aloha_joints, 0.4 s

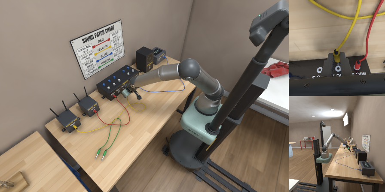R joints -70 42 -45 105 31 20 13, 557 303 52, 50 1 -87, 0 100 0, 12. Torso joints 504. Base. Camera -26 799 878, 42 -52 -74, -77 -63 1
[-1.224, 0.733, -0.785, 1.841, 0.537, 0.341, 0.219, 0.11, 0.504, 0.000, 0.000, 0.000]

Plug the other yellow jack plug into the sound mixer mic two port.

[-1.169, 0.759, -0.766, 1.777, 0.534, 0.374, 0.204, 0.00, 0.504, 0.000, 0.000, 0.000]
